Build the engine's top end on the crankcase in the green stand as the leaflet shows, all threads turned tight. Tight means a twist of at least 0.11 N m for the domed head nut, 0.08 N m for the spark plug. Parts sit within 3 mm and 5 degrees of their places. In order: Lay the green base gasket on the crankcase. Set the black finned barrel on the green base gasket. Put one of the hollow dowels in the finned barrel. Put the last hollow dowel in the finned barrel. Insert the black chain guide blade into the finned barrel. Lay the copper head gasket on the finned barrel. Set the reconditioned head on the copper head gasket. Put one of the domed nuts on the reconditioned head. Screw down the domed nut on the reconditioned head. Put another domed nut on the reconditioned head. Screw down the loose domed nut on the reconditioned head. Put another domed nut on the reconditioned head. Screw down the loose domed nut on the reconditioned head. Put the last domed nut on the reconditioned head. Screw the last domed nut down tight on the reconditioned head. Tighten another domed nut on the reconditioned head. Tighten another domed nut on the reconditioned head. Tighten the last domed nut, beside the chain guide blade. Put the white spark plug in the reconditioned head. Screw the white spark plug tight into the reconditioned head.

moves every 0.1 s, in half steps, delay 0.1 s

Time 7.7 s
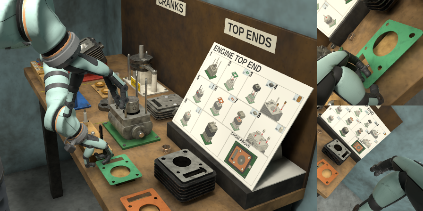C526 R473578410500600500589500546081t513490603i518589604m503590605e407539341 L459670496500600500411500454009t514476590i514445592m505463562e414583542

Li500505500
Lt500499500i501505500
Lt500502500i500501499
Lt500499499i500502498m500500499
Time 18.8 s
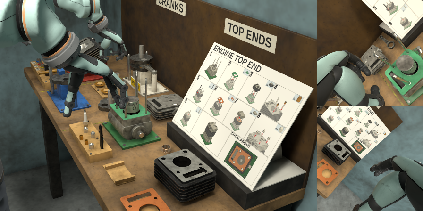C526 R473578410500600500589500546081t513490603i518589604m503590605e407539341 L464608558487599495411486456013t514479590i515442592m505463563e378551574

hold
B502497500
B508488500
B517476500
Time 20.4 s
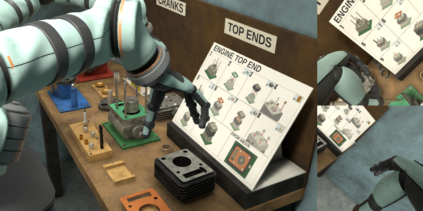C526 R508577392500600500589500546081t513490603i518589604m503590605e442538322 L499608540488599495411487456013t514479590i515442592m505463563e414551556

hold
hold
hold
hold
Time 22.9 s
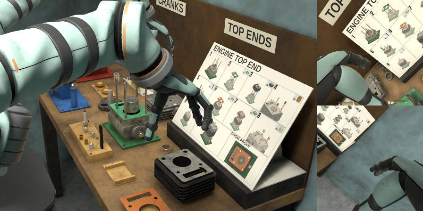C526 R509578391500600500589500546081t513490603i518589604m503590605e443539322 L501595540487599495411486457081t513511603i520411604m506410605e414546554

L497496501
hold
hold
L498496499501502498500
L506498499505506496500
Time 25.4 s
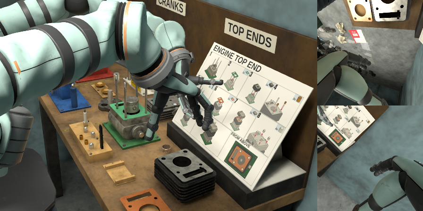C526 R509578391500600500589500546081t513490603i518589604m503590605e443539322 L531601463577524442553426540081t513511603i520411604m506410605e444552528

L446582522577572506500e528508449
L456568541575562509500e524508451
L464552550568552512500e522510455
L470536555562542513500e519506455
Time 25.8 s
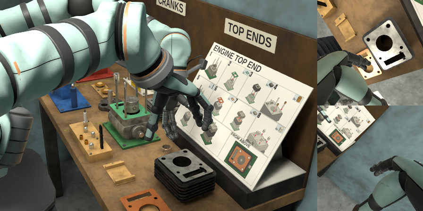C526 R509578391500600500589500546081t513490603i518589604m503590605e443539322 L519620469541564435559427465081t513511603i520411604m506410605e449553518

L477522552558532513500e515506457
L482510548551524513500e514510464
L488500542543518511500e510508469
L493496533535512508500e507508474
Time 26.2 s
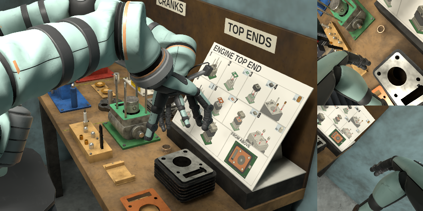C526 R509578391500600500589500546081t513490603i518589604m503590605e443539322 L514625481520589459552455428081t513511603i520411604m506410605e452554511

L496492526526508504500e506504480
L495494516517504503500e503502483
L496494510511502502500e502504489
L497496505e500504496
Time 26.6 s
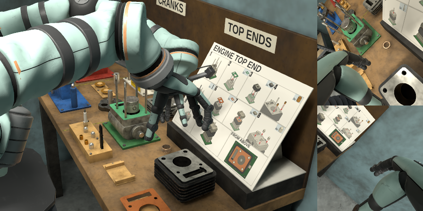C526 R509578391500600500589500546081t513490603i518589604m503590605e443539322 L514625486515596475549470418081t513511603i520411604m506410605e454555506

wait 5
L496496502
hold
hold
L497500501t500499501i500502501m500501500
L497508501t500497501i500503501
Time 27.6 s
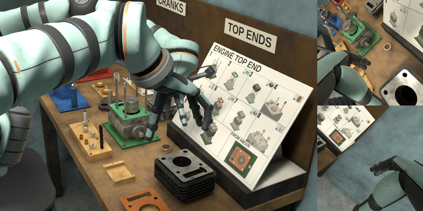C526 R509578391500600500589500546081t513490603i518589604m503590605e443539322 L514625486515596475549471418081t513511603i520411604m506410605e454555506

L497516501t500493502i500506502m500503501
L496518502t500497501i500504500m500505500
L494520501t500494500i500504500
L496520500i500502500m500504500
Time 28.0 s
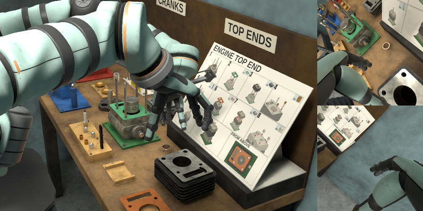C526 R509578391500600500589500546081t513490603i518589604m503590605e443539322 L514628486515596475549471418079t513506605i520416606m505413606e454557507

L497520501i500501499m500505500
L497520501t499496500i501503498m500505500
L496520502t500495500i501503498m500505500
L496518502t500494500i501499498m500505500
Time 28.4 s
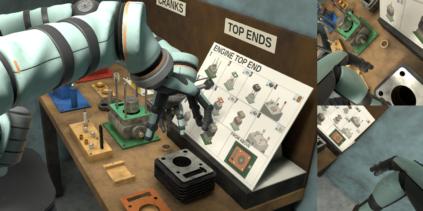C526 R509578391500600500589500546081t513490603i518589604m503590605e443539322 L514633486515596475549471418068t513501604i519422607m505419605e455560506

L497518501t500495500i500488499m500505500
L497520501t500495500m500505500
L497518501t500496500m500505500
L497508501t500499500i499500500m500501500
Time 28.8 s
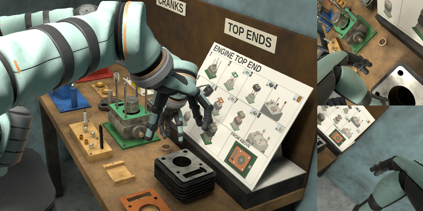C526 R509578391500600500589500546081t513490603i518589604m503590605e443539322 L514638486515596475549471418063t513495604i520414605m505425605e455563506

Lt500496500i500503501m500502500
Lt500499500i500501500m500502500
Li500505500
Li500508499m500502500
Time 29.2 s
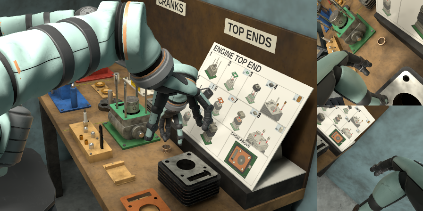C526 R509578391500600500589500546081t513490603i518589604m503590605e443539322 L514640486515596475549471418057t513491605i520416606m505428605e456564506

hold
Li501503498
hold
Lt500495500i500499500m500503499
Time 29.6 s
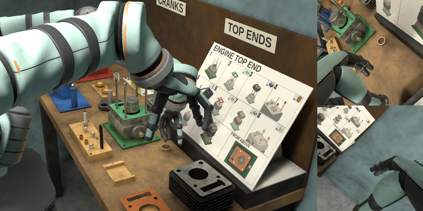C526 R509578391500600500589500546081t513490603i518589604m503590605e443539322 L514640486515596475549471418052t513492605i520425605m505430605e456564506

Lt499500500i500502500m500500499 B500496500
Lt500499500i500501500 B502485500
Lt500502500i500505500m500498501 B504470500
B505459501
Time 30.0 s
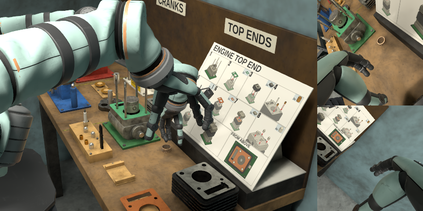C526 R510577390500600500589500546081t513490603i518589604m503590605e444539319 L514639485515595474549470418050t513490605i520426605m505430605e457564504

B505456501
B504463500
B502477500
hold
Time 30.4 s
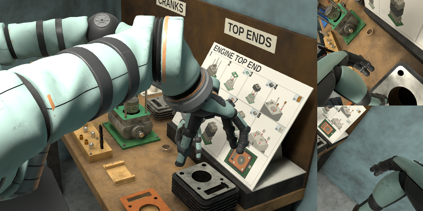C526 R522579372499600501589500546081t513490603i518589604m503590605e455539305 L526640468514596476549472418049t513491605i520429605m505429606e467564489

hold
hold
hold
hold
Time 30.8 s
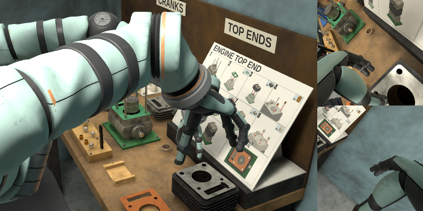C526 R520577375500600499589500546081t513490603i518589604m503590605e456539303 L525639470516595474549470418049t513491605i520429605m505429606e467564489

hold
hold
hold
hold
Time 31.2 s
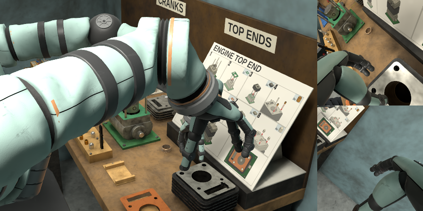C526 R522578372500600500589500546081t513490603i518589604m503590605e455539303 L526640467515596475549471418049t513491605i520429605m505429606e468564488

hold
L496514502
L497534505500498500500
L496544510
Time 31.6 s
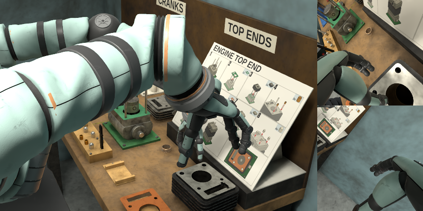C526 R521578373500600500589500546081t513490603i518589604m503590605e456539303 L526641468515596475549471418049t513491605i520429605m505429606e468565488

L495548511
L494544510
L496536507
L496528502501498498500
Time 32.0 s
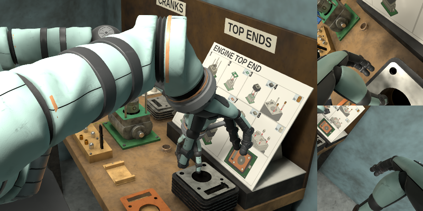C526 R522578373500600500589500546081t513490603i518589604m503590605e456539303 L525652470515596475550471418049t513491605i520429605m505429606e468573488

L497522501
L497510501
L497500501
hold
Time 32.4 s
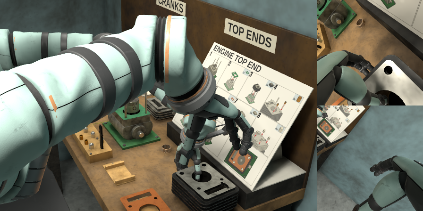C526 R522578373500600500589500546081t513490603i518589604m503590605e455539303 L525657471516596475551471419049t513491605i520429605m505429606e468577487

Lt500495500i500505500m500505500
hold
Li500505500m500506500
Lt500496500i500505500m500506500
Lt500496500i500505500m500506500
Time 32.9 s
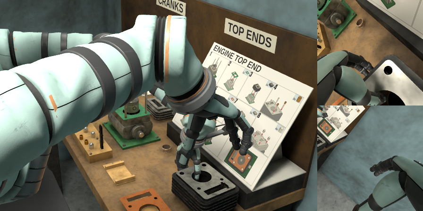C526 R522578373500600500589500546081t513490603i518589604m503590605e456539303 L525657471516596476551471419040t513487605i520434605m505434606e468576487

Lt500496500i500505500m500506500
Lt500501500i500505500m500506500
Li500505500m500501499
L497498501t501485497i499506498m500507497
